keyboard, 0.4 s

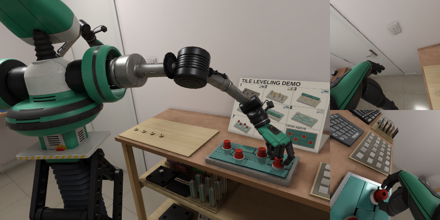R 351 493 718, 0 100 0, 59 0 -81, 30, tips 14 25 124, 24 70 125, 6 69 124, -10 40 62, -21 39 56. L -380 118 1343, 0 100 0, -18 0 -98, 96, tips 15 12 123, 21 -106 124, 4 -106 125, -13 -107 122, -28 -104 102. Base. Camera 1412, -4 33 94, 99 13 0

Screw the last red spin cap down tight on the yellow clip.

R> d1 q45 x6 thumb 1 4 1 index -1 -5 0 middle 0 -3 1 ring 0 0 4 little 0 0 3
